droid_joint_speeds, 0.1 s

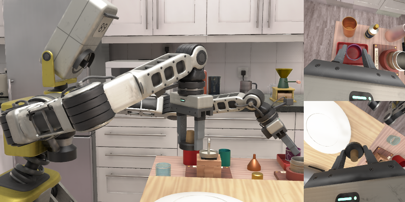R joints 107 32 -82 86 -76 107 -170, 466 -142 164, 0 0 -100, -74 67 0, 53. L joints 83 17 -59 36 -130 63 18, 751 238 61, 64 2 -77, 3 -100 0, 46. Torso joints 222. Base. Camera 600 -1003 397, -26 96 -15, 97 26 -1

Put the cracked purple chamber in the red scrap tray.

[0.00, 0.00, 0.00, 0.00, 0.00, 0.00, 0.00, 0.61, -0.07, 0.01, -0.01, 0.00, -0.01, -0.06, 0.01, 0.63, 0.000, 0.000, 0.000, 0.00]
